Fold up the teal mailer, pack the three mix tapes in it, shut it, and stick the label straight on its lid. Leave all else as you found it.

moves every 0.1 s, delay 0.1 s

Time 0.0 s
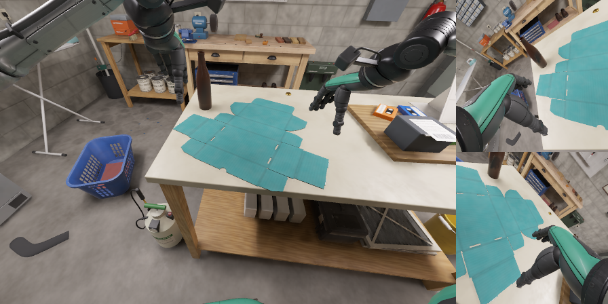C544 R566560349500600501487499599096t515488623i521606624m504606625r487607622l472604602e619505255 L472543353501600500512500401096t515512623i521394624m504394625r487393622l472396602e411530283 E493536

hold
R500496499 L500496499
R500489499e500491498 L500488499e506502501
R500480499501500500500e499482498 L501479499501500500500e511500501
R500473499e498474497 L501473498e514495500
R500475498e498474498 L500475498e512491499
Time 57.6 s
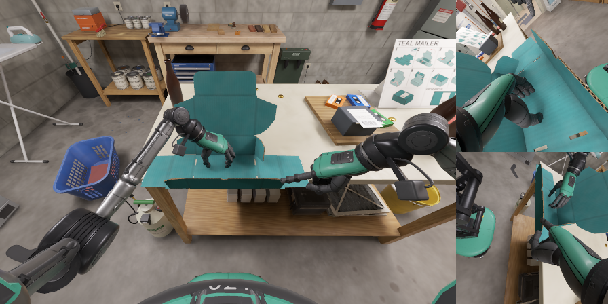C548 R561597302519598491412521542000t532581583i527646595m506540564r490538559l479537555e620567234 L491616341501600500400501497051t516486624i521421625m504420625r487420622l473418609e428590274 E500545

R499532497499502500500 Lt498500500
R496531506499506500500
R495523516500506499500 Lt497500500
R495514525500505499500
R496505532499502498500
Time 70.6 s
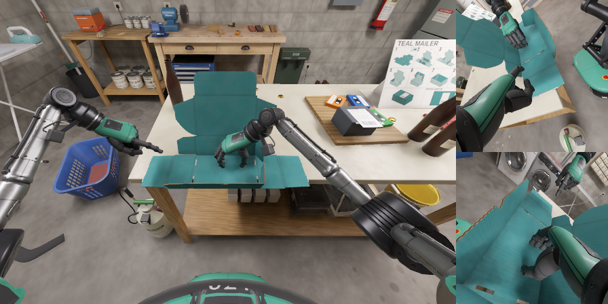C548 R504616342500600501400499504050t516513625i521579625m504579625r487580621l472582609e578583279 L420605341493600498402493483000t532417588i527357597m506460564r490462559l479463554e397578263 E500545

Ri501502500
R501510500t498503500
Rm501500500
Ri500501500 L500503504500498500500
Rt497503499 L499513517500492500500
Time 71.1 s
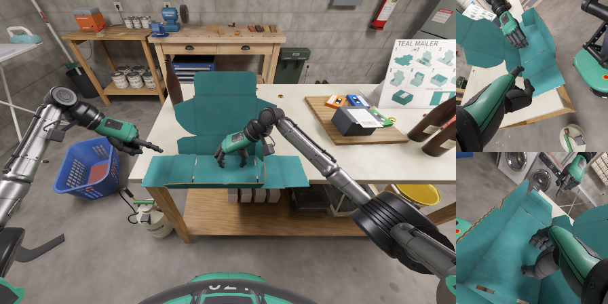C548 R504616342500600501400500504051t516514625i522580626m504580625r487580621l472582609e578583280 L420605342493600498402493483000t532417588i527357597m506460564r490462559l479463554e397578263 E500545

L499521530500487500500
Rt497504499 L501518541500488500500
L505511544500493500500
Ri499501500m499500500 L511505539501497501500
L518503529
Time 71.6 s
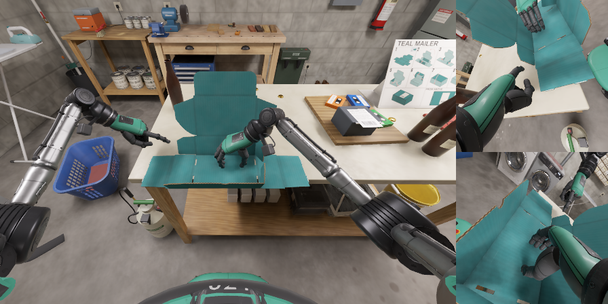C548 R504616342499600501400499504051t515513624i522580625m504580625r487580621l472582609e578583279 L422612358494600496405493468000t532417588i527357597m506460564r490462559l479463554e403577273 E500545

Ri499500500 L524503515501501501500
L527503505501503500500
L522506496500503500500
Rt498505500m500499501 L515506490500502501500
L507501480499498502500
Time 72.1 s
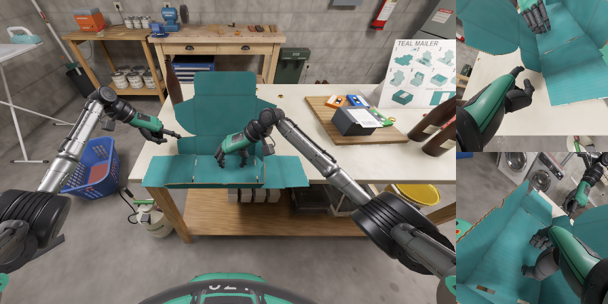C548 R504616342499600500400499504051t515514624i521580625m503580625r487580621l472582609e578583279 L433614362493600497405493471000t532417588i527357597m506460564r490462559l479463554e410576279 E500545

L504494472499493503500
Rm501500500 L505490466498489504500i500500501
Rt497506500 L510489465497487505500i501502504
L515490466497485505500i502503504
Rm500500501 L519492469496484505500i503501502
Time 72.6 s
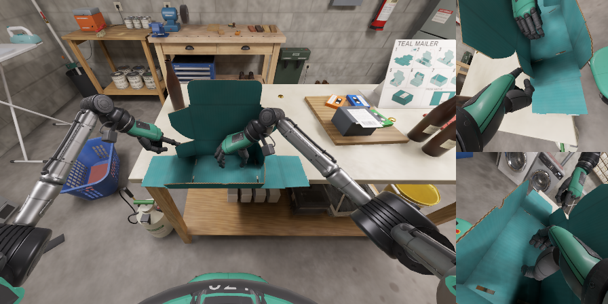C548 R504616342499600501400499504051t515513624i521580625m504579625r487580621l472582609e578583279 L436610346487599493412485456000t532417588i526358599m506460564r490462559l479463554e404583266 E500545

Rt498506500 L522494473496483504500i504498498
Ri500499500 L524496477496483504500i504496495
Rt498507500 L526498480496482504500
L528499483496482504500i503496495
R501510501499500500500 L530500487496482503500i501496495
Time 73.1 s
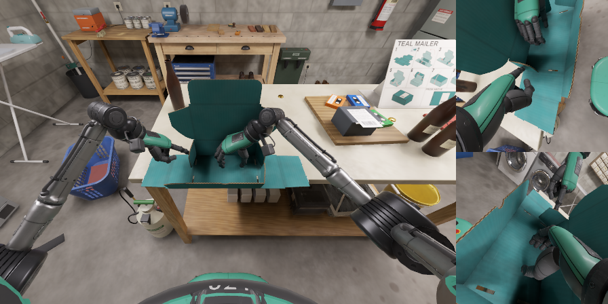C548 R504616342500600501400500504051t515513625i521580625m504579625r487580621l472582609e578583280 L448607332482597482432475431000t532417588i528357597m506460564r490462559l479463554e403587258 E500545

L531501490496483503500i500496495
L530503496497485502500i499496495
L527504501498487501500i499496495
L522504505499490500500i500496495
R501510500 L517503507499494500500i501497495
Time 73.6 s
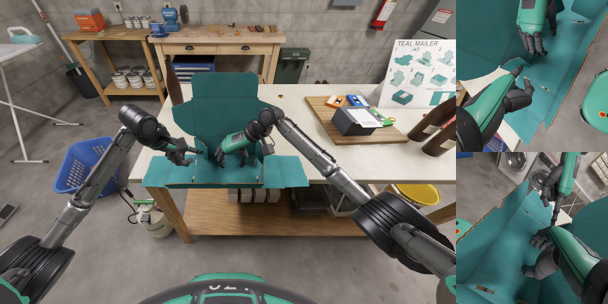C548 R504616342500600500400500504050t515514625i521579625m504579625r487580621l472582609e578583280 L462608328485595473454469417000t532417588i526352591m506460564r490462559l479463554e411591261 E500545

Rt498507499 L510502506499497500500i502499498
Rt498508499 L505502504i503499498
Rm499500500 L501501503500499500500
Li502497496
Li501497495
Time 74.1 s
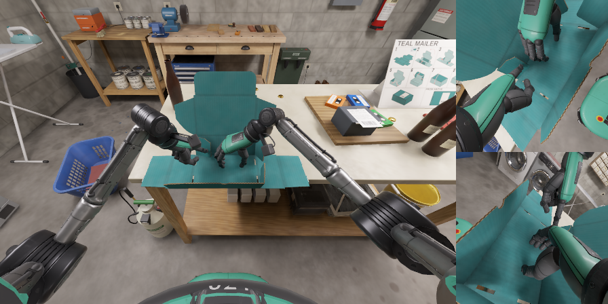C548 R504616342500600501400500504050t515514624i521580625m504580625r487580621l472582609e578583279 L466609329487595471458468415000t532417588i529352591m506460564r490462559l479463554e415592264 E500545

Ri501499500 Li499498496
Li497502503
Rm500500501 Li495508511
Li495509512
Li497510512
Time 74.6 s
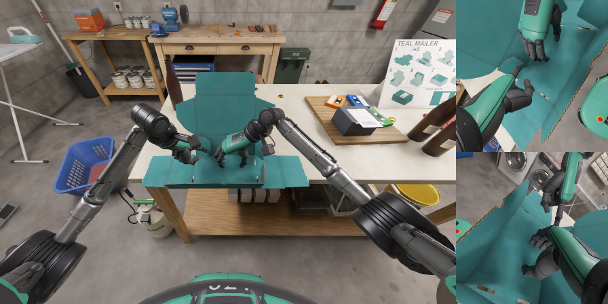C548 R504616342500600500400500504050t515514624i521580625m504580625r487580621l472582609e578583280 L466608329487595472458469415000t532417588i525355595m506460564r490462559l479463554e415592264 E500545

L499501501i500510510
L497500500500501500500i504505505
L491497497500503500500i507498497
L485492494500505500500i508494493
L484482493i506493492
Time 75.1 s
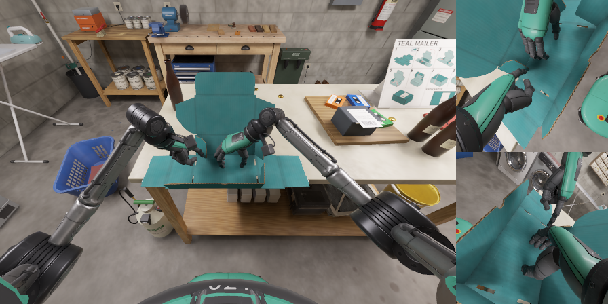C548 R504616342500600500400500504050t515514624i522579625m504580625r487580621l472582609e578583279 L464607328486595472456469416000t532417588i528363603m506460564r490462559l479463554e414591263 E500545

L486471494499502500500i502490489e482485507
Ri499499501 L488464494499502500500i497494494e476476513
L486466493499503500500i495499500e471472510
Rt499507499i499499500 L482478489500508499500i496502502e465472497
L476491484501513499500i498501501e460473482
